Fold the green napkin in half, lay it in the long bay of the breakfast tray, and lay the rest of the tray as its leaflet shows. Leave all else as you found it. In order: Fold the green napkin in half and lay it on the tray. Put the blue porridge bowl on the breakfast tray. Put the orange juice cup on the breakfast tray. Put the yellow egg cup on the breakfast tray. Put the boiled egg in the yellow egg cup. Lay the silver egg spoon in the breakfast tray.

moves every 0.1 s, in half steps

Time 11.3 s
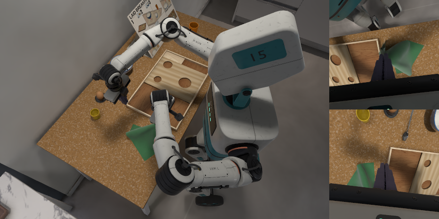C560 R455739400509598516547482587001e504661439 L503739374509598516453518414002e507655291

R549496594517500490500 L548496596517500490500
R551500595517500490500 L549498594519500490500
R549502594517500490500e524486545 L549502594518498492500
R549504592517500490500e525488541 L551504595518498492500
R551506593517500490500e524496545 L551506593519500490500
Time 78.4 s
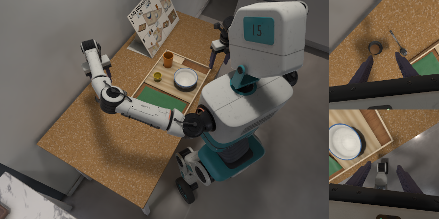C560 R575741460500600500593500537080e648668476 L418750431501600500586499550069e452681364

L451512482500494502500
L472512489
L488508497
hold
L500500500
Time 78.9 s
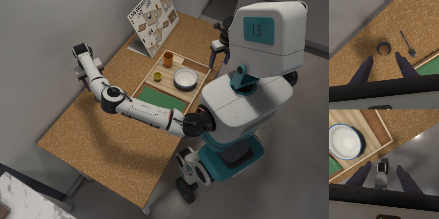C560 R575741460500600500593500537080e648668476 L411753428500600500585500553069e452683366

hold
L500502500
L500512502
L500524502
L500546502
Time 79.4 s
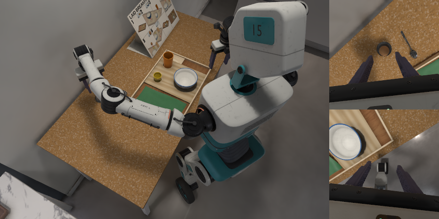C560 R575741460500600500593500537080e648668476 L411756429500600500585500553069e452684366

L500564502
L500566500
L500556500e499518506
L500542500e501508506
L500528502e501506504
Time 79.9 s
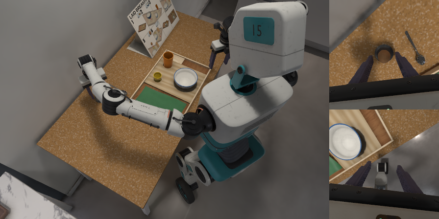C560 R575741460500600500593500537080e648668476 L411771429500600500585500553069e452689367

L500514500e498510501
Le498504500
hold
L500498502500500500467
L500500500
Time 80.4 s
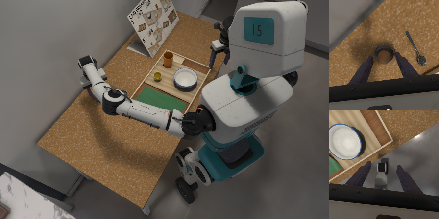C560 R575741460500600500593500537080e648668476 L411772429500600500585500553069e452690367

hold
hold
hold
hold
hold
hold
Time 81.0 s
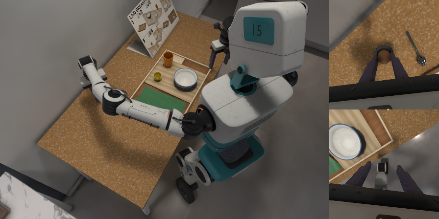C560 R575741460500600500593500537080e648668476 L411772429500600500585500553039e452690367

L500488500
L502474500
L513456505
L528446511500498500500
L554448522500496500500
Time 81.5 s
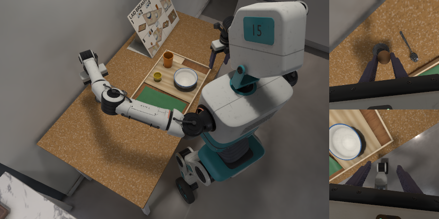C560 R575741460500600500593500537080e648668476 L415763430500600500584500554039e452686366

L579456530500494500500
L592466535500494500500
L596474536500494500500
L600482537499494498500
L600486539499494498500e514478526
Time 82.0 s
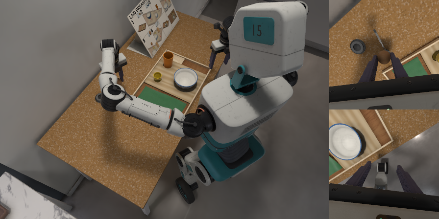C560 R575741460500600500593500537080e648668476 L441755441500600500581500558039e453680366

L600490539500494500500e516478529
L600492537500494500500e517482533
L602494537500494498500e519486540
L602496537500494498500e524486545
L600498537500494498500
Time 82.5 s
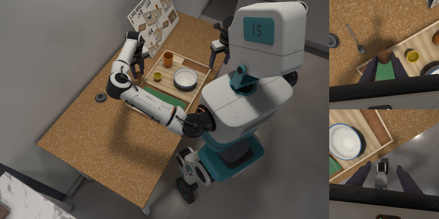C560 R575741460500600500593500537080e648668476 L468753451499600500578501563039e458674376

L598500538500494498500
L596504536500494498500
L589506532500494500500
L568512525
L545518517
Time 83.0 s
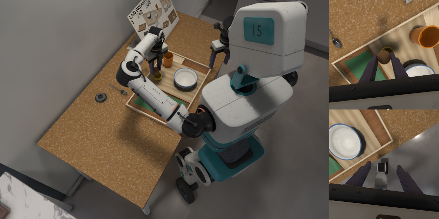C560 R575741461500600500593500537080e648668476 L490755460499600499575501567039e466673389

L520522509
L505522503
L500516500
hold
hold
hold
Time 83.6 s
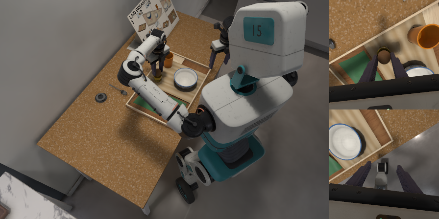C560 R575741460500600500593500537080e648668476 L492759460500600500575500566039e467675392

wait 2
L498504500
L499508498
L499510498
L500510500
L500510500
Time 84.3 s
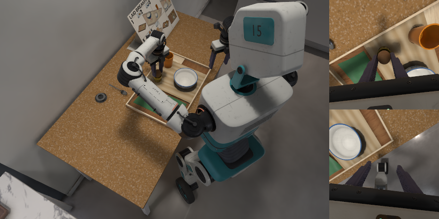C560 R575741460500600500593500537080e648668476 L492761460500600500575500566039e467676392

L500510500
L500510500
L500510500
L500510500
L500510500
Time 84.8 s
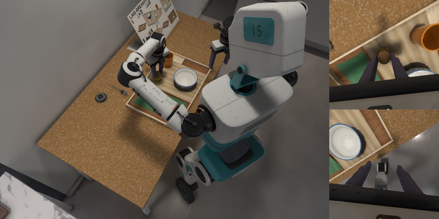C560 R575741460500600500593500537080e648668476 L492764460500600500575500567039e467677392

hold
hold
hold
L500500500500500500521
hold
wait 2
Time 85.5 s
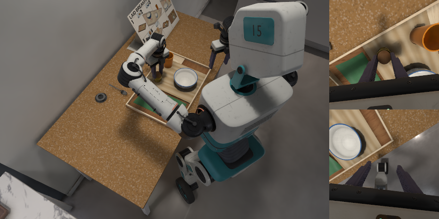C560 R575741460500600500593500537080e648668476 L492765460500600500575500566049e467678392

hold
hold
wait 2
R505492503 L500488500
R515484508 L500476500
R535482519 L500460500e504474493
